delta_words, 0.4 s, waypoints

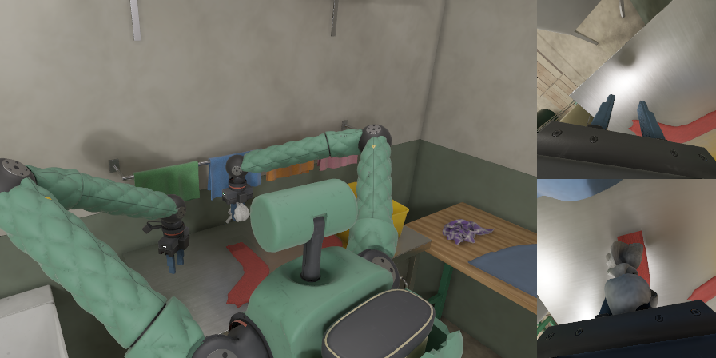R -101 762 1384, 0 100 0, 84 0 55, 19. L -279 786 1087, 0 100 0, 33 0 95, 40. Base. Camera 948, 1 40 92, 100 -3 0

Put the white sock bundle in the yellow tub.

R right 0 tipaway 0 close 10 L right 0 B495486500
